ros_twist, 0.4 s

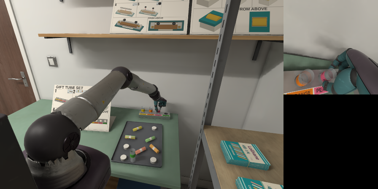R 820 -171 65, 4 -2 -100, 90 -43 4, 16, tips 15 25 125, 15 69 126, 7 44 66, -9 40 59, -21 40 54. Base. Camera -158 -270 612, 89 21 -40, 23 -97 1

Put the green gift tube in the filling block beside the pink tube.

twist: {linear: {x: 0.000, y: 0.000, z: 0.000}, angular: {x: 0.00, y: 0.00, z: 0.00}}
gripper: {position: 0.024}
thumb: {thumb_x: 0.000, thumb_y: -0.006, thumb_z: 0.000}
index: {index_x: 0.000, index_y: 0.006, index_z: -0.001}
middle: {middle_x: 0.000, middle_y: -0.001, middle_z: 0.017}
ring: {ring_x: -0.002, ring_y: 0.003, ring_z: 0.013}
little: {little_x: -0.001, little_y: -0.004, little_z: 0.012}
cmd_vel: {linear: {x: 0.000, y: 0.000}, angular: {z: 0.000}}
